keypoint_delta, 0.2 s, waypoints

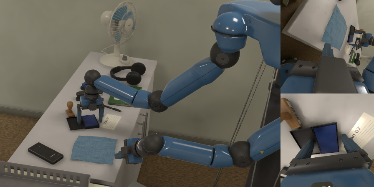R -162 1052 1645, -4 100 -1, 94 4 33, 94. L -10 1013 1328, -55 67 50, -15 -67 73, 0. Camera 1068, 4 48 88, 100 -7 0

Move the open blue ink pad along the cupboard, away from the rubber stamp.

R500500500505501502497500499 L500500500499498503500504497
